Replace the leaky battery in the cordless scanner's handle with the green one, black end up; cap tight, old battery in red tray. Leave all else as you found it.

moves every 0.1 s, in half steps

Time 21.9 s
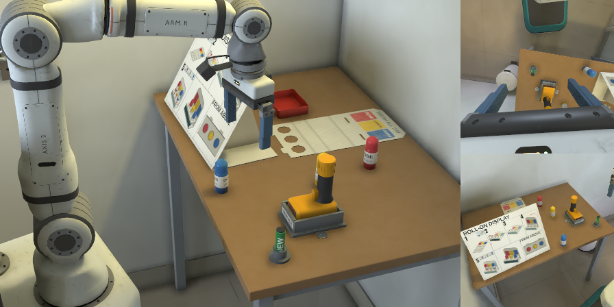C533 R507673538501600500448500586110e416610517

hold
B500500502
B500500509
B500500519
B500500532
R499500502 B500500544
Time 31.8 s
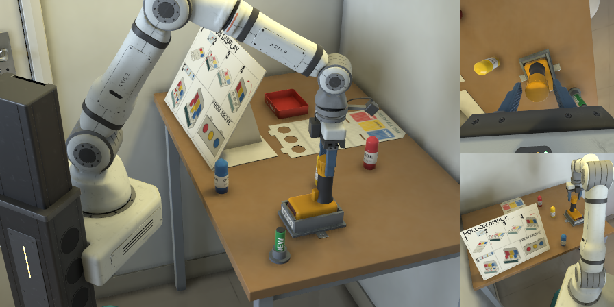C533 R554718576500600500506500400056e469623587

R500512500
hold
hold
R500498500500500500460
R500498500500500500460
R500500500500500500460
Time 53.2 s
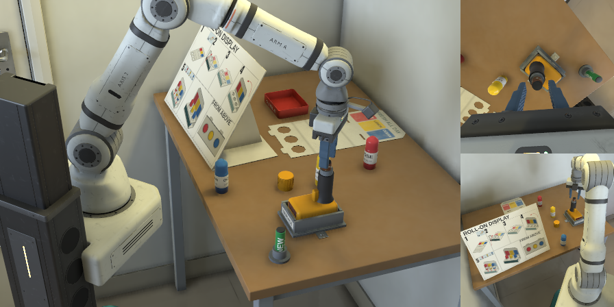C533 R554715576500600500457500410040e468623587

R500520500
hold
hold
R500500500
R500500500500500500460
hold
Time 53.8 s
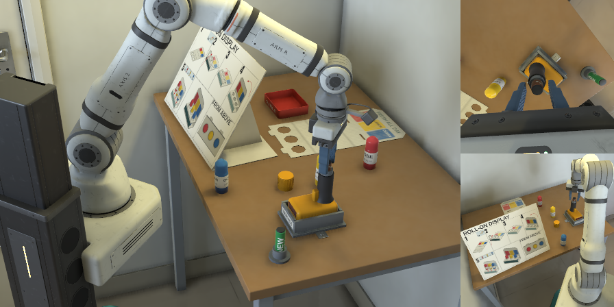C533 R554718576500600500457500410038e469624587

hold
hold
hold
hold
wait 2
R500490500
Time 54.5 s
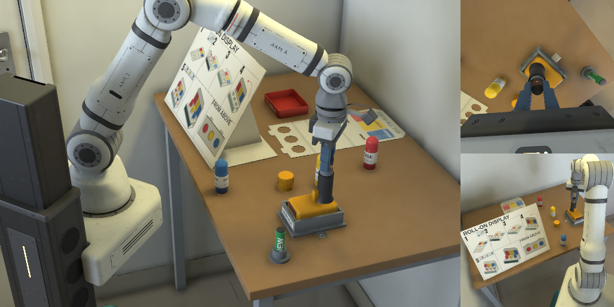C533 R554718576500600500457500410020e469624587

R500476500
R500456500
R499438502
R501424511
R503422526
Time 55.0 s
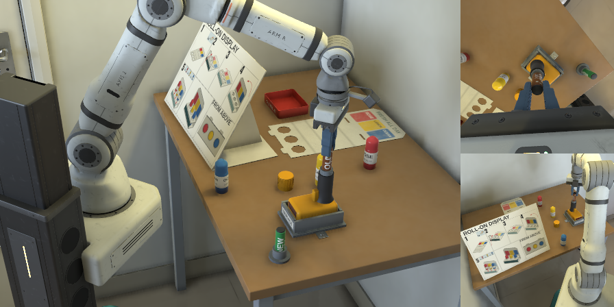C533 R554706577500600500457500410020e465621588

R508442560
R512466592
R513486613
R511496617
R512502615
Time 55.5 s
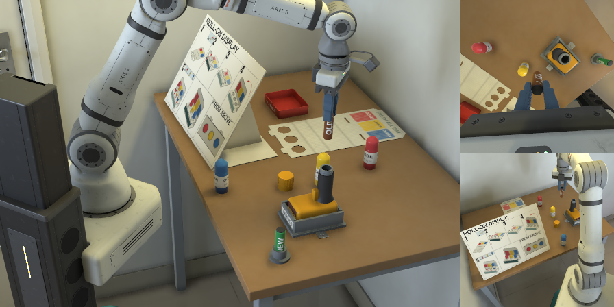C533 R557697600500600499457500410020e466622596

R512506615
R514508616
R514506616
R512508615
R510508615
